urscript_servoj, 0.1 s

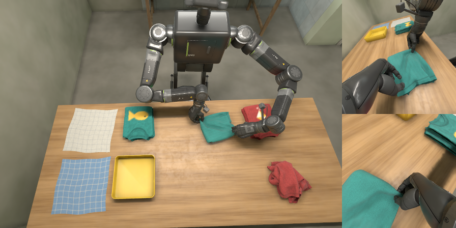R joints 65 15 -85 112 45 -101 168, 387 36 18, 14 54 -83, 36 -81 -46, 0, tips 16 37 123, 16 56 124, 6 45 62, -10 43 56, -22 42 51. L joints 67 54 -67 85 115 -76 -42, 446 230 74, -35 -12 -93, -32 95 0, 3, tips 15 -34 124, 15 -60 126, 6 -43 74, -10 -40 66, -21 -39 59. Torso joints 268. Base. Camera 836 -125 1074, -42 -2 -91, -3 100 -1
servoj([1.1419, 0.2668, -1.4905, 1.9566, 0.7773, -1.7682, 2.9302]) # right
rq_move(255) # right
set_thumb([0.016, 0.037, 0.123]) # right
set_index([0.016, 0.056, 0.124]) # right
set_middle([0.006, 0.045, 0.062]) # right
set_ring([-0.010, 0.043, 0.056]) # right
set_little([-0.022, 0.042, 0.051]) # right
servoj([1.1655, 0.9456, -1.1740, 1.4791, 2.0104, -1.3246, -0.7279]) # left
rq_move(246) # left
set_thumb([0.015, -0.034, 0.124]) # left
set_index([0.015, -0.060, 0.126]) # left
set_middle([0.006, -0.043, 0.074]) # left
set_ring([-0.010, -0.040, 0.066]) # left
set_little([-0.021, -0.039, 0.059]) # left
set_torso([0.268])
set_base([0.000, 0.000, 0.0000])

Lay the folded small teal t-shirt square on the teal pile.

servoj([1.1413, 0.2667, -1.4912, 1.9552, 0.7766, -1.7665, 2.9295]) # right
set_thumb([0.016, 0.043, 0.121]) # right
set_index([0.017, 0.050, 0.122]) # right
set_middle([0.006, 0.044, 0.063]) # right
set_little([-0.021, 0.042, 0.051]) # right
servoj([1.1858, 0.9146, -1.1829, 1.4743, 1.9874, -1.3306, -0.6883]) # left
rq_move(240) # left
set_thumb([0.015, -0.032, 0.124]) # left
set_index([0.015, -0.062, 0.126]) # left
set_base([0.000, 0.000, -0.0003])
